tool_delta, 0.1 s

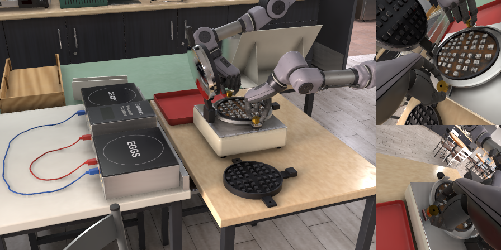R 153 616 1496, 0 100 0, 86 0 -51, 12, tips 15 27 124, 22 65 125, 5 44 66, -11 40 59, -27 37 54. L 224 616 1276, 0 100 0, 93 0 -36, 12, tips 13 -27 124, 22 -65 125, 5 -43 66, -11 -40 58, -27 -39 53. Base. Camera 747, 0 45 89, 100 0 0

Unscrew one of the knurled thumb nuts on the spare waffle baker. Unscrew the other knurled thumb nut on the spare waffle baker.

R500498501500500558501t500498500i500499500m500500500r500500500l500500500 L501497500500500559501t500500500i500498500m500500500r500499499l500500500 B500500500
